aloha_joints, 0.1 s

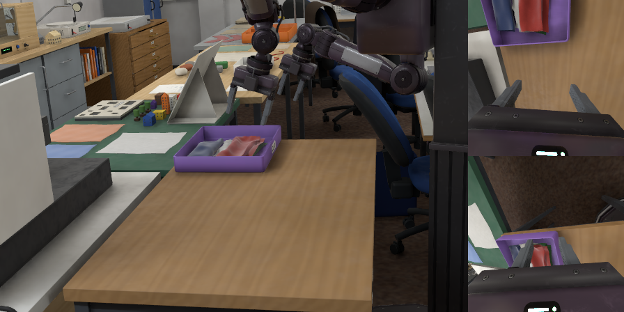R joints -3 -9 3 117 2 -94 73, 485 -193 147, 35 13 -93, -92 -15 -37, 47. L joints 114 62 -129 135 -69 -22 79, 385 256 190, 28 10 -95, -94 -16 -30, 90. Torso joints 833. Base. Camera -525 1799 618, 51 -81 -29, -86 -51 -7
[1.991, 1.074, -2.251, 2.354, -1.205, -0.379, 1.371, 0.82, -0.055, -0.162, 0.052, 2.050, 0.040, -1.634, 1.270, 0.42, 0.833, 0.000, 0.000, 0.000]

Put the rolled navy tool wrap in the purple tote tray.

[2.006, 1.107, -2.262, 2.382, -1.222, -0.391, 1.365, 0.82, -0.054, -0.162, 0.053, 2.047, 0.040, -1.632, 1.270, 0.42, 0.833, 0.000, 0.000, 0.000]
